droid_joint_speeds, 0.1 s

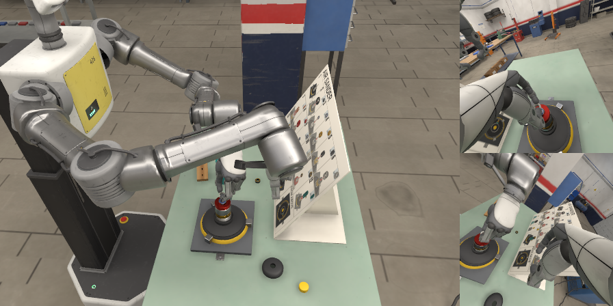R joints 80 58 -61 66 122 -82 -61, 731 -299 254, 0 0 -100, 6 100 0, 15, tips 16 29 122, 17 73 124, 7 47 80, -11 44 71. L joints 64 7 -52 89 59 -69 26, 577 -246 147, -23 -18 -96, -51 86 -4, 3, tips 17 -36 122, 20 -63 124, 7 -48 68, -11 -46 60. Torso joints 779. Base. Camera 729 -917 910, -13 74 -66, 99 14 -4

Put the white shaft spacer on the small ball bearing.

[0.00, 0.00, 0.00, 0.00, 0.00, 0.00, 0.00, 0.85, 0.000, 0.000, 0.000, 0.000, 0.000, 0.000, 0.000, 0.000, 0.000, 0.000, 0.000, 0.000, -0.06, -0.01, -0.03, -0.02, -0.05, 0.08, -0.04, 1.00, 0.000, 0.000, 0.000, 0.000, 0.000, 0.000, 0.000, 0.000, 0.000, 0.000, 0.000, 0.000, 0.000, 0.000, 0.000, 0.00]
